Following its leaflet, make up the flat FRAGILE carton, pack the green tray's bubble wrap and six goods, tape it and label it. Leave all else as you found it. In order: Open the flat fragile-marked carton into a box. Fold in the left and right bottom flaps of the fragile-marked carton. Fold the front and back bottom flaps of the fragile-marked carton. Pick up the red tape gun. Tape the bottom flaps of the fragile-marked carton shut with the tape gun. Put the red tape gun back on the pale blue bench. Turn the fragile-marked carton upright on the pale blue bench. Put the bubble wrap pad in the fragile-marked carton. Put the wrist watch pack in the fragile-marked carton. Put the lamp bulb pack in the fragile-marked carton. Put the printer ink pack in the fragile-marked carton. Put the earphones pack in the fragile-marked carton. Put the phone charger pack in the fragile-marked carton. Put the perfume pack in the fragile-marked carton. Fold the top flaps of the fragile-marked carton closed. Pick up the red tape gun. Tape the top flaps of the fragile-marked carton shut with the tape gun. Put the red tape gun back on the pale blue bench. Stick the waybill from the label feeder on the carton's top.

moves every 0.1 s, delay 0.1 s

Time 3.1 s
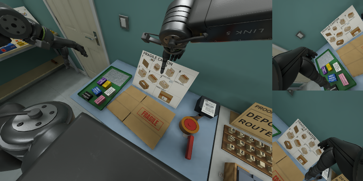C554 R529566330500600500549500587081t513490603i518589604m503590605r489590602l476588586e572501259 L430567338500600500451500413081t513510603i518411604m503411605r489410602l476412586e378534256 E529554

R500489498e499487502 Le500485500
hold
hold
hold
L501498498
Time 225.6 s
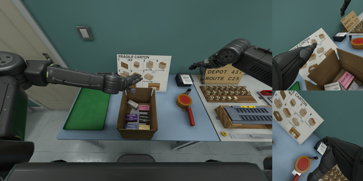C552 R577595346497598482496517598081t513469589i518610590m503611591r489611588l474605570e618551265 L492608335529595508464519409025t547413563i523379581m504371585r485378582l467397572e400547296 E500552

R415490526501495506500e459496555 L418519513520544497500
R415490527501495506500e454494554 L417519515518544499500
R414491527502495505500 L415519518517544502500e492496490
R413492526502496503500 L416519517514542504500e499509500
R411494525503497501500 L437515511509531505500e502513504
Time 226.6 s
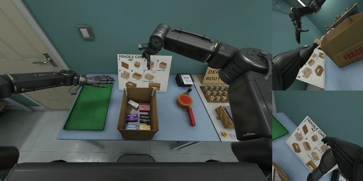C552 R508590368494599487486512598081t513469589i518610590m503611591r489611588l474605570e575547304 L445620344540591509411541480025t547413563i523379581m504371585r485378582l467397572e383549280 E500552

R438502512
R465501506504501497500
L502498499
hold
hold
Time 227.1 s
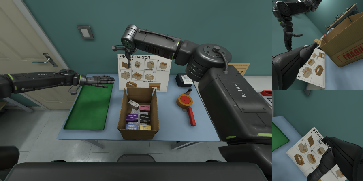C552 R486591373501600493488507599081t513469589i518610590m503611591r489611588l474605570e552547309 L446620344540591509411541479025t547413563i523379581m504371585r485378582l467397572e384549280 E500552

R502499499501500500500 L501499499
hold
hold
hold
hold
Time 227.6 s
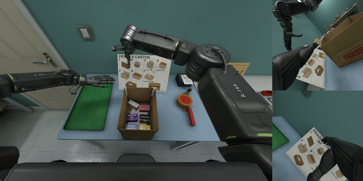C552 R485591373501600495488505599081t513469589i518610590m503611591r489611588l474605570e551547309 L445620344540591509411541479025t547413563i523379581m504371585r485378582l467397572e384549280 E500552

R503500499 L503499499
R503500499 L504498499
R503500499
hold
hold
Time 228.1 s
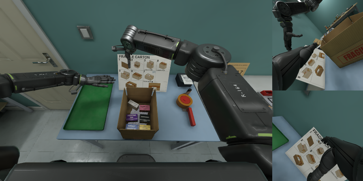C552 R485591374501600495488505599081t513469589i518610590m503611591r489611588l474605570e551547309 L446620344540591509411541479025t547413563i523379581m504371585r485378582l467397572e384549280 E500552

hold
B495500497
B482501489
B467503479
B455505471
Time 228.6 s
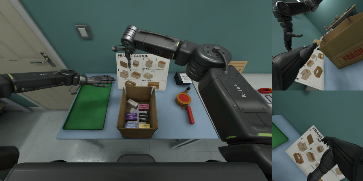C553 R486592372501600494488506599081t513469589i518610590m503611591r489611588l474605570e551547308 L446620343540591508411541479025t547413563i523379581m504371585r485378582l467397572e383549278 E500552

B447506466
B444506464
B447506466
B454505471
B466503478
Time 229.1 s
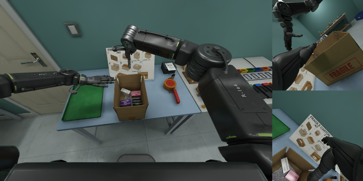C552 R485590374501600495488505599081t513469589i518610590m503611591r489611588l474605570e551547311 L446619345540591509411541480025t547413563i523379581m504371585r485378582l467397572e383549282 E500552

B481501487
hold
hold
hold
hold
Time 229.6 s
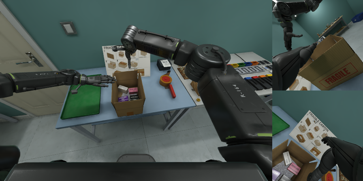C552 R486592374501600494488506599081t513469589i518610590m503611591r489611588l474605570e551547309 L446620345540591509411541479025t547413563i523379581m504371585r485378582l467397572e384549281 E500552

R501496494 L501497494
hold
hold
hold
hold
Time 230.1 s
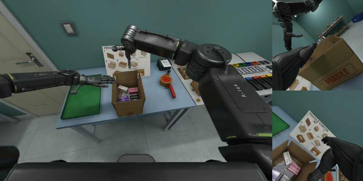C552 R486591374501600495488505599081t513469589i518610590m503611591r489611588l474605570e552547310 L446619344540591509411541479025t547413563i523379581m504371585r485378582l467397572e384549281 E500552

hold
hold
hold
R502520497e499501500 L502519496e502517503
R502541497e501521500 L502538496e505530505
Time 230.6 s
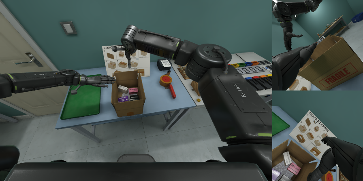C552 R486591374501600495488505599081t513469589i518610590m503611591r489611588l474605570e552547309 L446620344540591509411541479025t547413563i523379581m504371585r485378582l467397572e384549280 E500552

R502559496 L502543496e507531507
R502566496 L501535498
R502569494 L501521498
R502567490
R503551480501500501500 Li499502503r500500499
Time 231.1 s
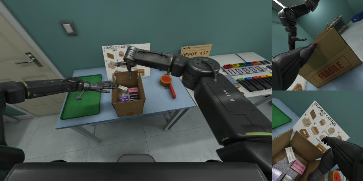C552 R486612373501600494488506599081t513469589i518610590m503611591r489611588l474605570e552558309 L446632343540591509411541480026t547413563i523378580m504371585r485377580l467397571e385558282 E500552

R505534470 Li500503503r500501501
R506522463e521509497 Lr501502502
R507519460 Lr501503503
R506523461m500499500 Li501503503m500501501r501503504
R505529465i500497502
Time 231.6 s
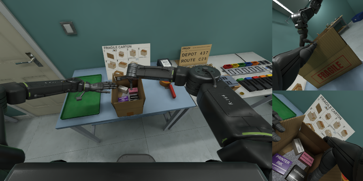C552 R487628361500600497488503599081t513469589i518612588m503613590r489612587l474605570e557565308 L446633343541591509412542479026t547413563i522378579m504371585r485377579l467396571e385559282 E500552

R504535471m500497501 Lm500501502
R503540478i500497502m500496502r500499502 Li501503503m500501502r501504505
R503541486i501497502e496520495 Lr501505506
R502536493r500500501 Lr501505506
R502508494500500500500r500500499 Lr501505506
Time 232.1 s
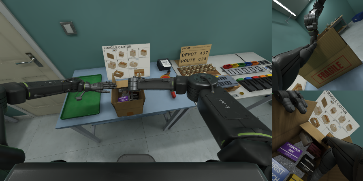C552 R488642352500600496488503599081t513469589i517609590m503611590r489611588l474605570e560573306 L446633344541591510412542479026t547413563i522380581m504370584r485377580l466397572e385559282 E500552

R503475492501500500500m501497503r500500499 Lr501505506
R504444488502500500500i500501500e516471505 Li501501502m500503503r501506506
R505427483503500500500e517455507
R506430469506500501500e517446506 Lm500502502r501506506
R508446456508500501500m500499500e516454503 Li500502503r501506506
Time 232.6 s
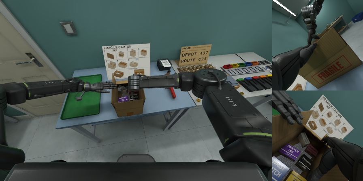C552 R489628348500600500488500599081t513469589i518610590m504609592r489611587l474605570e564568306 L446633344541591510412542479025t547413563i523379580m504372586r485378581l467397572e385559282 E500552

R508480455510500501500m500501499 Lr501506506
R507508465511500501500m499502499 Lr501506506
R503518491510500501500m499502499 Lr501506506
R499516515 Li501503503
R497513532504500500500e491505501 Lr501505506l500499499
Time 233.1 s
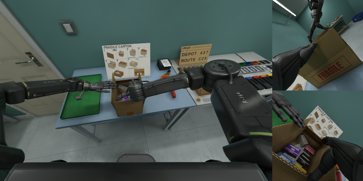C552 R491621336498599513488487599081t513468589i518610590m503610591r489611587l474605570e568559307 L446632344541591510412542479026t547413563i522378580m504372586r485380582l466397572e385558282 E500552

R497518539504500500500 Li501503503l500499498
R497524540t500501500 Li501502503
R497529537 Li501502503m501500500r501504505
R498533531501500500500 Lr501505506
R498536525497500500500t499501501 Ll500498498
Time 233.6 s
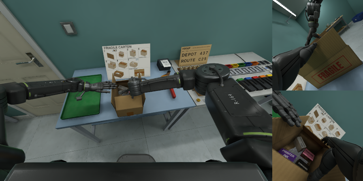C552 R489630351498599515488485598081t514468588i518610590m503611591r489611587l474605570e564563307 L446633344541591510412543479026t547413563i523378580m504372586r485377581l466397571e385559283 E500552

R499539517492500499500e483516499 Lm499500500r501505506
R501545512487500498500 Lr502504505
R501536510488501498500 Li501504504
R501523507492501499500i498504497 Li502504504m500499499
Ri498508495 L500504500500501502500i502503503r503505505
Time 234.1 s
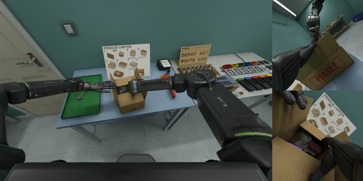C552 R488643356499600504487496599081t511469588i519602595m503605593r489611587l474605570e558569308 L446633345541591510412542479025t547413563i522380582m503372586r484378582l466395569e385559284 E500552

Rt502501501i498511492m501507496 Ll501502503
Ri498513491m501508496 Lr502504504
Rt503500501i498514489m501509495 L501503499r502504504l501502502
Ri497515489m501510495 L499501499499500502500r502503503l501503503
Rt503500501i497516488m501511495 L488488500498494504500i502502502
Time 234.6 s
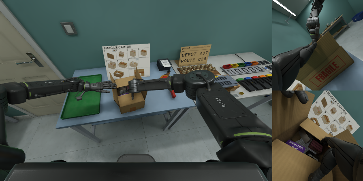C552 R488644356500600501487499599081t512469589i518604593m504608592r489611587l474605570e557570308 L446633345541591510412542479025t547413563i522380582m503371585r485380584l467395569e385559283 E500552

Ri498514489 L473475500498488506500r502502502l501503504e481481478
Ri499513489 L455474495497488508500l500503504e475481466
Rm499504498 L445484488496491511500i499500500l499500500e477488466
L459505487492493519500i499498498r499497497l499499499e488490481
Rm499501499 L483522490489493526500i499498498r498497496l500498498e502489503
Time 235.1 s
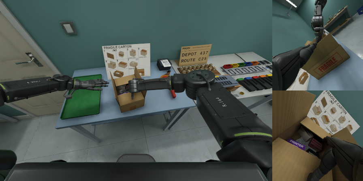C552 R489644356500600501488499599081t513469589i516612588m504615589r489611587l474605570e557570308 L432626342530595511411532467025t547413563i523381583m503371585r487382586l467398573e379554274 E500552

Ri501507493m499499500 L509522498490494525500r498497497l500499499e512487519
Ri502506494m499497501 L526511505493496518500e516487524
Ri502506495m500496502 L535500509497498510500e517491524
Ri502505495m501496502 L540495509499499505500e517497523
Rt500500501i502505496 L542497510e519500524
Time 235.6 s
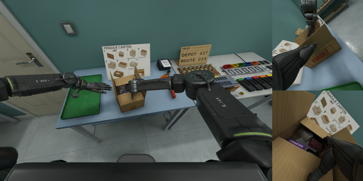C552 R488644356499600501488498599081t514468589i517612588m503613589r489611587l474605570e557570307 L435632342504600501409505459025t547413563i523380581m503371585r485378582l467397572e382550279 E500552

Rm500499501 L543503510
Rt500501501i502504497 L542512510
Rt500501500 L540521509
Ri503503497 L534528508m502497496
Ri504503498 L528532506m503496496
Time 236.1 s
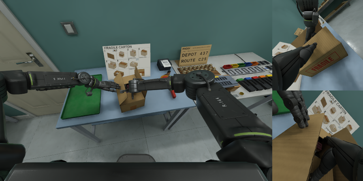C552 R489644357500600501489498599081t511469589i516612588m503611591r489611587l474605570e557570308 L451636346504600502409504458024t547413563i523380581m501374589r485378582l467397572e390550288 E500552

Ri504503498 L521535503m504496496
R499497500i504503498 L515534501m504498497
R499476508502496500500t502501501i503503498 L510526500
R500453516502493500500t503501501i502502499e507470505 L506516499m504501502
R504435522501491500500t501500501i499497502 Lm503500500r501500500
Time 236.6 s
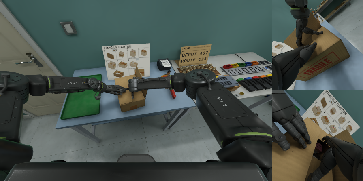C552 R489643357500600501487499599081t512469589i520614587m503611591r489611587l474605570e557569307 L457646347505600502409505458027t547413563i523379581m503368581r485378581l467397572e396559293 E500552

R511431522500490500500t500499500i498496503 Lm502502502
R527443513498492500500 Li499502503m502505506
R545460502497494500500 Lr501502502
R562477492496497499500e555480486 Li500502502m501505506
R568492485495499499500e557486482 L501505498m501506506r501503503
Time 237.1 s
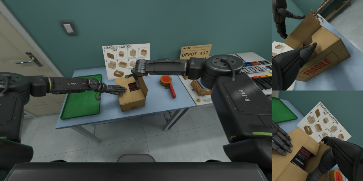C552 R498619363500600500476500597081t513469589i518610590m503611591r489611587l474605570e567555308 L458647348506600503409507458028t547413563i522378580m504368582r485377580l467397572e397560293 E500552

R554514485e542499484 Li500501501m501506506
R530531487497500499500 Li500502502m501507506r501502503
R502533489 Lm501507507r501502503
R481527490 Li500502502m501506505
R468518491i500498501 Lm502504504r502502502
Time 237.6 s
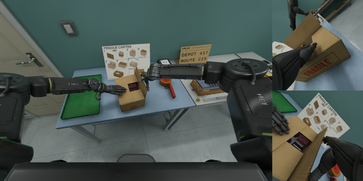C552 R511626359501600496475504597081t513468589i517611589m503611591r489611587l474605570e580555303 L458647348506600504409507458027t547413563i522379581m504369582r484378582l467397572e396560293 E500552

R463514489499500500500i501498501 Lm501505505
R462516489t498501500e469511509 Li500503503m501506506
R463520489i504499502
R467526490t501500500i505498502 Li501503504m501506507
R471531492t503500500i505498503 Li501503504m501506508r502502503
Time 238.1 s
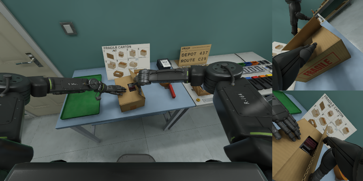C552 R499631356501600496476504597081t510469589i513611588m503611591r489611587l474605570e570560306 L458647348506600504409507458026t547413563i522380581m504369582r485378581l467397572e396560293 E500552

R478533493i506498503 Lm501507508
R483533495i507498503 Li501503503m501507508r502503503
R490525496i507497502 Lm501507508
Ri507497502m503498501 Lm501507509
Lm501508509
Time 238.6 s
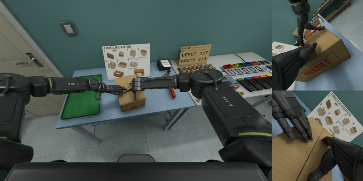C552 R491643354501600497476503597081t513469589i518610590m501613589r489611587l474605570e562568307 L458647348506600504409507458026t547413563i523379581m504369582r485378582l467397572e396560293 E500552

Rm504496503 Lm501508509
Ri503498502m504495504 Lm501510511
Ri502497502m504494505 Lr501503503
R499500498 L498502498m501511511
R499477499m503493506e501481504 L499483498r501503503
R502452500497497499500i501498501m503492505 L499461498i500502503m501511511r502503504
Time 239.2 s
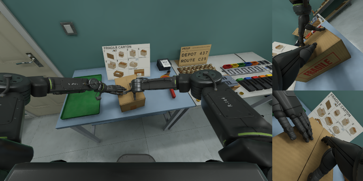C552 R491643354501600498476502597081t513469589i520610590m503614589r489611587l474605570e562569307 L458647348506600504409507458026t547413563i523380582m504370584r485379582l467397572e396560294 E500552

R514439499498491500500i500499501m502493504 L494445495499501501500i500500501r501500500
R531442496499483501500i499500500m500497501 L487442489500502499500i500498498m500508507r499497498
R553458493500472502500m498503498e563468482 L472455478501503496500m499506506r499497497
R571476493501463502500i498501499m498505497e573473472 L458470469501505493500i500498498m499495496
R580490493501459503500m498504498 L448483463502506490500m499492493
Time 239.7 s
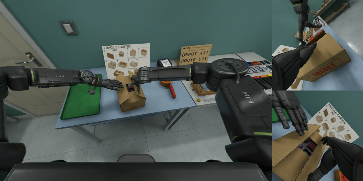C552 R499625352501600496461504592081t513469589i520608591m505607593r489611587l474605570e574556305 L455629345506600503409507460020t547413563i523381584m504381595r486379583l467397572e390547287 E500552

R582499493501458503500 L444489461503507489500m500492491
R581505494501459503500i499501499 L455493469i500499498
R580511496502460503500 L472496480501503495500m500497497
R581517496501459503500 Li499501500
R584523495501458502500 L497500497500501499500
